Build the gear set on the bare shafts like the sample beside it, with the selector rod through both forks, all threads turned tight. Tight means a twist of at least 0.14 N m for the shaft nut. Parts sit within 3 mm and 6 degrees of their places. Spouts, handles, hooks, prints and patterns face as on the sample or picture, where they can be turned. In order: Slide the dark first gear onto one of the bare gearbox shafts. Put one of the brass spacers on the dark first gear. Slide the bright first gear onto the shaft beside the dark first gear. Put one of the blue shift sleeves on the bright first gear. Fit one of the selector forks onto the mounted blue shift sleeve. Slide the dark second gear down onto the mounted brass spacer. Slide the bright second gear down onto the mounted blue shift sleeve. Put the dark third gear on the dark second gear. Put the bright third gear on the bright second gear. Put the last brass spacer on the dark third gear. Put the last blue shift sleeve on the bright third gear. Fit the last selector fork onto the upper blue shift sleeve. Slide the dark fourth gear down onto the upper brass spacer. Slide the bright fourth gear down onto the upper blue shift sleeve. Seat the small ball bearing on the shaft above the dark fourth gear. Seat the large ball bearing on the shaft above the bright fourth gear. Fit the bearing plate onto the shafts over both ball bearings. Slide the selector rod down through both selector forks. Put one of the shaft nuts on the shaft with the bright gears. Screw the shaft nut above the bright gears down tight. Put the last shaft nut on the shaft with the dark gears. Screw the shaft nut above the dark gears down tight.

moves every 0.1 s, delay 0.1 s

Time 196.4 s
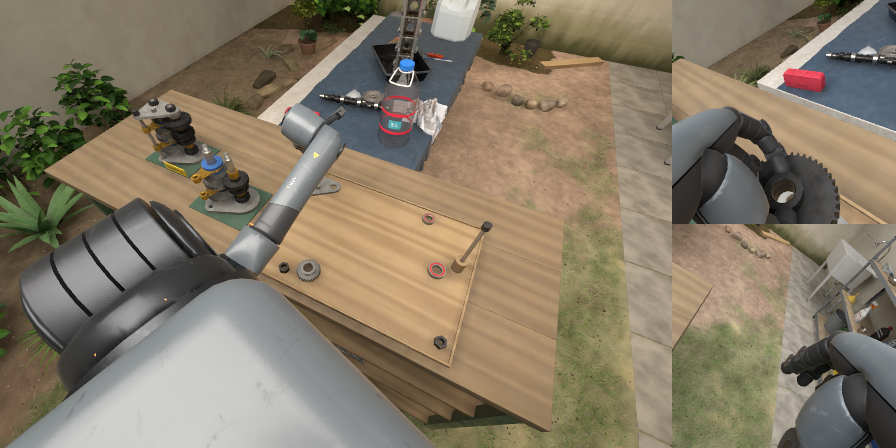C554 R642598245499600499568501573096t517487622i529606623m506607625r482607621e585502163 L486634411535592517556494417014t515475608i526434610m506455564r486458557e451617301 E543554

L460481499500482501500t507475488i498526481r500499500
L460482498500482501500
L459483497500482500500
L459483496500482500500
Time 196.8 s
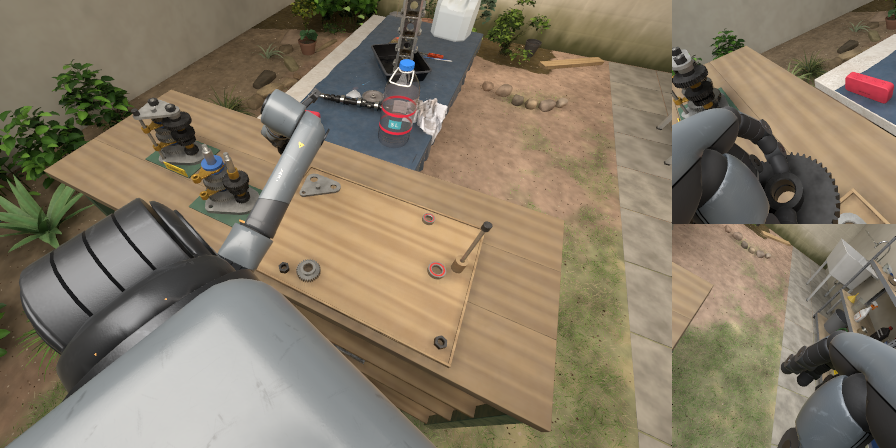C554 R642598245499600499568501573096t517487622i529606623m506607625r482607621e585502163 L468627411528592527577495436014t516475608i526434610m506455564r486457557e450617301 E543554

L459484494500482501500e493497503
L459484492500482501500e492497503
L459486490500482501500e494498502
L460488488500482500500e495499501
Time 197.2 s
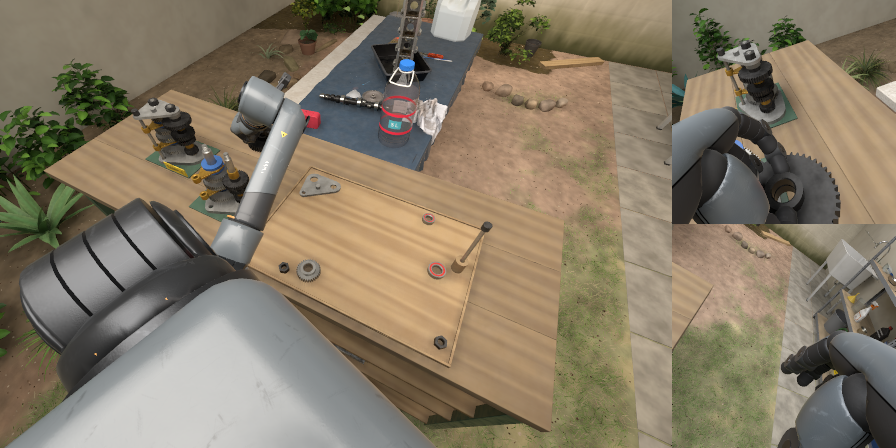C554 R642598245499600499568501573096t517487622i529606623m506607625r482607621e585502163 L449621409520592534591495460014t516475608i526434610m506455564r486457557e448616302 E543554

L461491486500482500500
L463494485500484501500
L471501486500489501500
L481505489
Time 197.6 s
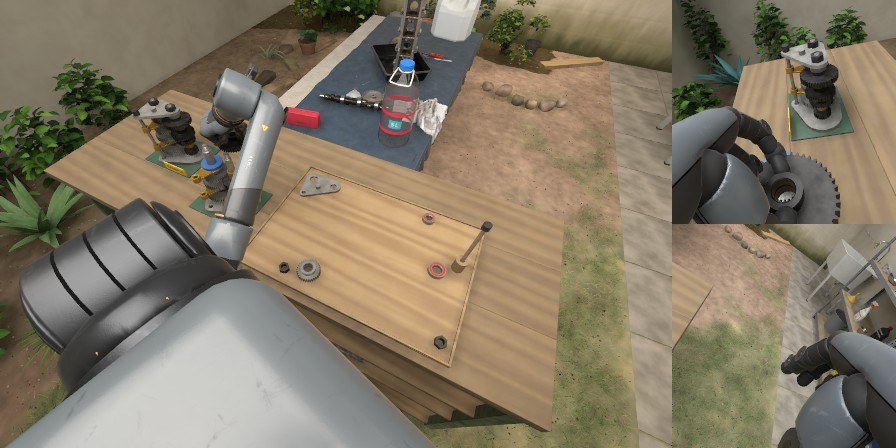C554 R642598245499600499568501573096t517487622i529606623m506607625r482607621e585502163 L429618403510592538599495487014t516475608i526434610m506455564r486457557e446616301 E543554

L491503494500499500500
L498500497
L501498499
hold
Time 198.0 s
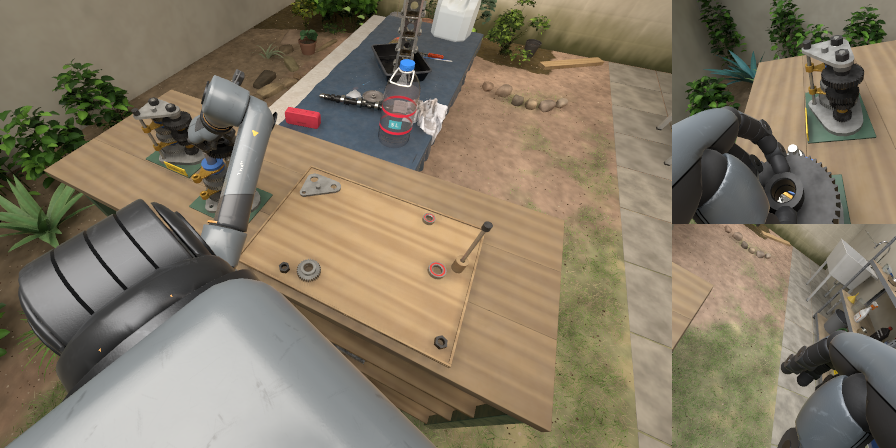C554 R642598245499600499568501573096t517487622i529606623m506607625r482607621e585502163 L426620401509592538599495490014t516475608i526434610m506455564r486457557e445616299 E543554

hold
Lt507475488
L500497498
L500496498
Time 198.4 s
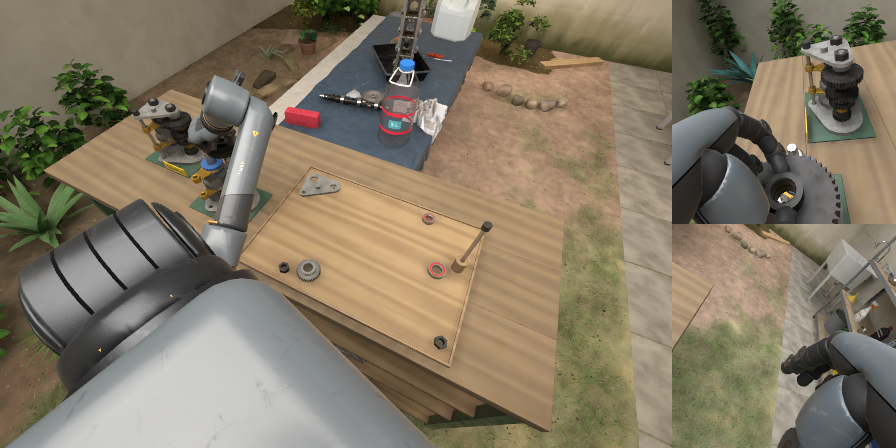C554 R642598245499600499568501573096t517487622i529606623m506607625r482607621e585502163 L426620401509592538599495489014t517475608i526434610m506455564r486457557e445616299 E543554

hold
hold
hold
L500504498
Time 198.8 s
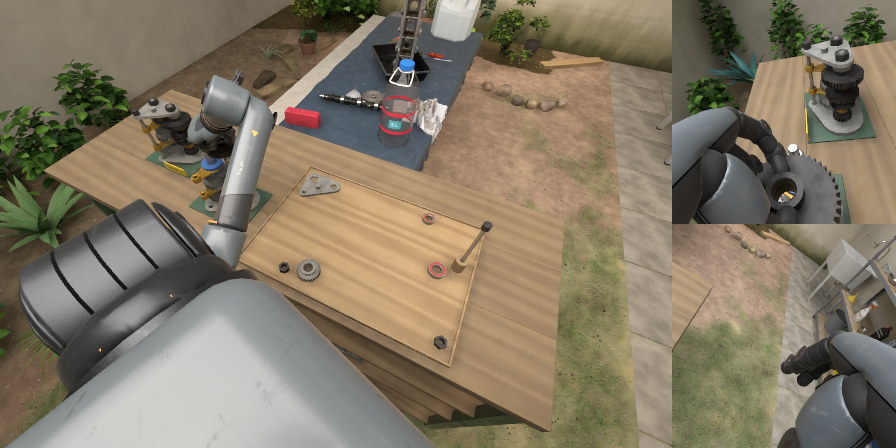C554 R642598245499600499568501573096t517487622i529606623m506607625r482607621e585502163 L426620401509592538599495489014t517475608i526434610m506455564r486457557e445616299 E543554

L499511497
L499514497
L500513498
L500513498e497501495
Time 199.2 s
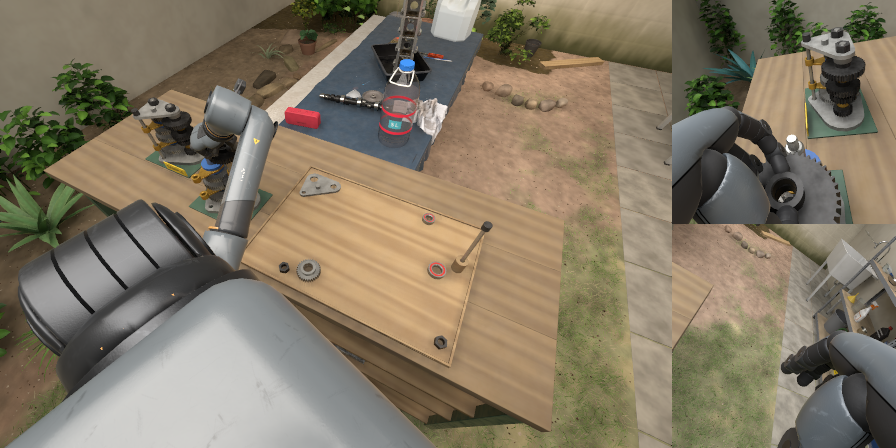C554 R642598245499600499568501573096t517487622i529606623m506607625r482607621e585502163 L425625401509592538599495489014t517475608i526434610m506455564r486457557e445617297 E543554

L500513499
L500516499
L500521498
L499519499
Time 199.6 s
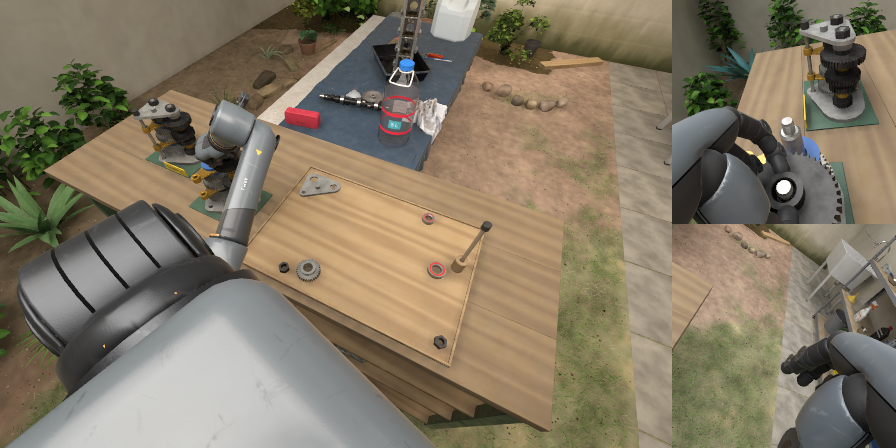C554 R642598246499600499568501573096t517487622i529606623m506607625r482607621e585502163 L425633401509592538599495489014t518475608i526434610m506455564r486457557e445618295 E543554

L499514498
L499509498
L500506498
L500502498
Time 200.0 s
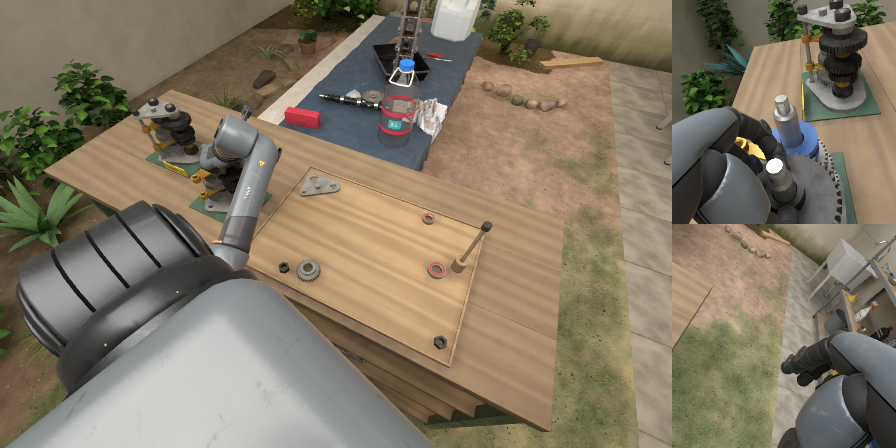C554 R642598245499600499568501573096t517487622i529606623m506607625r482607621e585502163 L425639401509592538599495489014t518475608i526434610m506455564r486457557e445619292 E543554

L499501498499500500500
hold
hold
L500502499t503486495i499515492
Lt500501500i500501500
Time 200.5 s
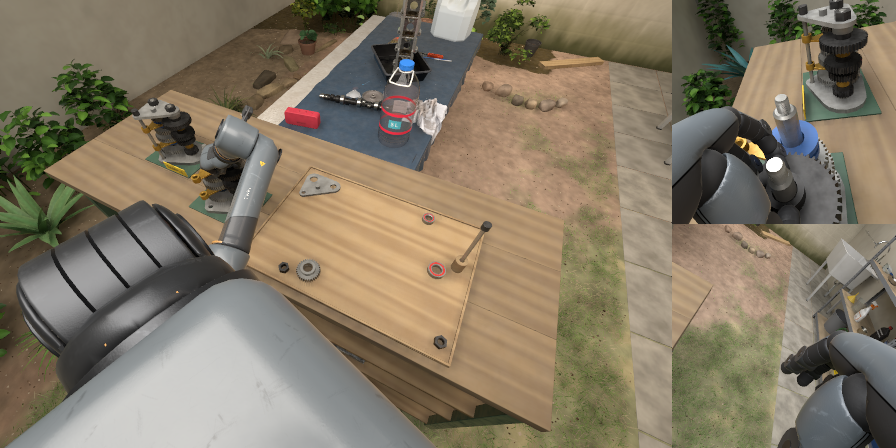C554 R642598245499600499568501573096t517487622i529606623m506607625r482607621e585502163 L425640401508592538599495489014t518475608i526434610m506455564r486457557e445619292 E543554

L500501499i500499500
Lt500502500i500498500
L499500500t500502500i500498500
L499499500t500503500i500498500
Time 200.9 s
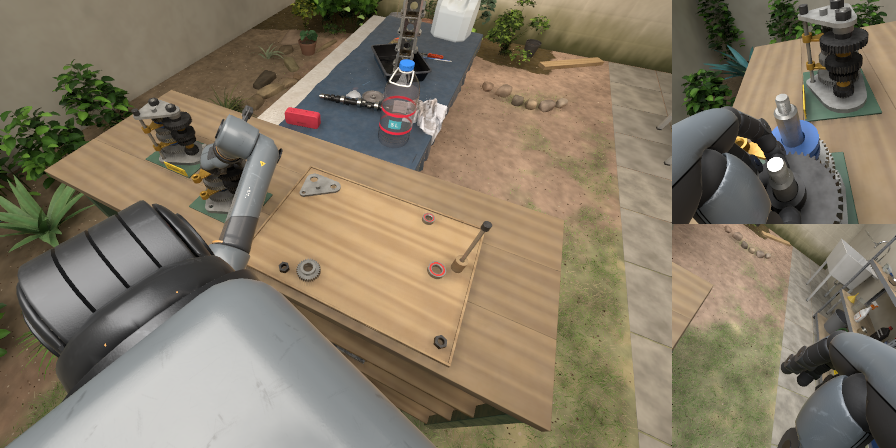C554 R642598246499600500568501573096t517487622i529606623m506607625r482607621e585502163 L425640401509592538599495489017t519477608i526432610m506455564r486457557e446619293 E543554

Lt499509500i501490499m500501504r500502504
L500497499t499509499m500500506r500503506
L500489497t499504499i501494499m500500506r500502507
L500479495m500500506r500501505
